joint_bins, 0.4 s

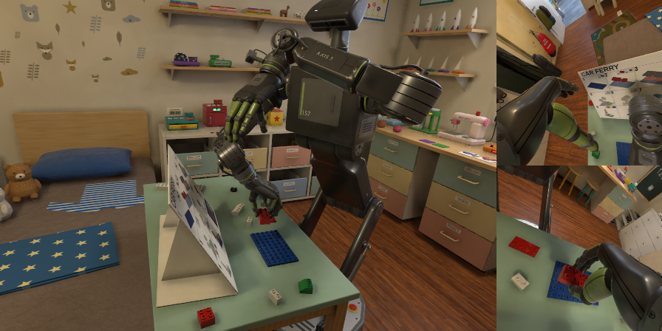R joints 46 11 -56 84 81 -98 -79, 365 19 93, -2 0 -100, -76 65 1, 26, tips 15 26 124, 24 66 126, 6 67 125, -10 42 56, -22 42 51. L joints 96 28 -73 107 64 -99 73, 495 63 380, 0 0 -100, -100 0 0, 96, tips 15 12 123, 21 -106 124, 4 -106 125, -13 -107 122, -28 -104 102. Torso joints 410. Base. Camera 977 558 553, -66 -67 -35, -72 69 4

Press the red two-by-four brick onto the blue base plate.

164 70 84 28 146 139 65 28 128 129 128 128 128 128 128 128 128 128 129 128 128 128 128 128 128 128 128 128 128 128 255 128 128 128 128 128 128 128 128 128 128 128 128 128 128 128 127 128 128 128
